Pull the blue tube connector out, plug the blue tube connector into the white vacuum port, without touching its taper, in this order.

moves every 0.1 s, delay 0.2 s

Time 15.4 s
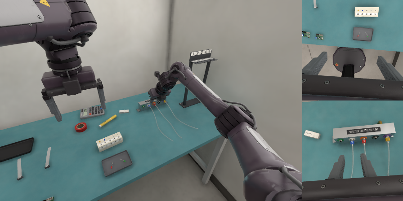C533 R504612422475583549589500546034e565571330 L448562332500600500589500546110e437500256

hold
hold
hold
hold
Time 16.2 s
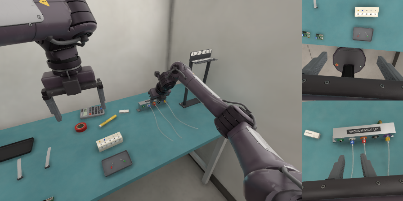C534 R504612422475584549589500546034e565571330 L448562332500600500589500546110e437500256

done
